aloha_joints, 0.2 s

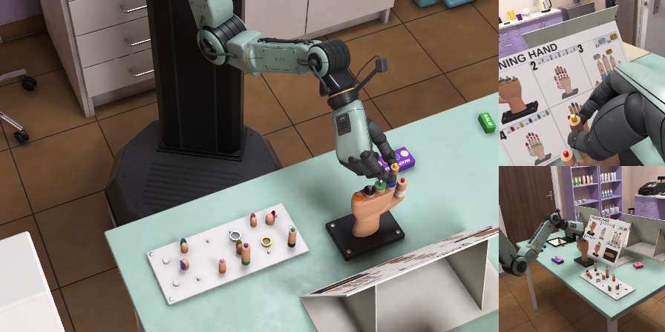R joints -54 17 107 -18 -70 77, 501 525 211, 12 70 -70, 99 -17 -1, 2, tips 20 41 148, 22 71 150, 8 54 76, -13 52 67. Torso joints 669. Base. Camera 1562 367 1562, -60 -8 -79, -14 99 1
[-0.941, 0.290, 1.859, -0.309, -1.226, 1.351, 0.02, 0.020, 0.041, 0.148, 0.022, 0.071, 0.150, 0.008, 0.054, 0.076, -0.013, 0.052, 0.067, 0.669, 0.000, 0.000, 0.000]

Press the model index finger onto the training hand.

[-0.941, 0.285, 1.848, -0.310, -1.211, 1.356, 0.00, 0.024, 0.062, 0.141, 0.025, 0.049, 0.142, 0.008, 0.054, 0.076, -0.013, 0.052, 0.067, 0.669, 0.000, 0.000, 0.000]
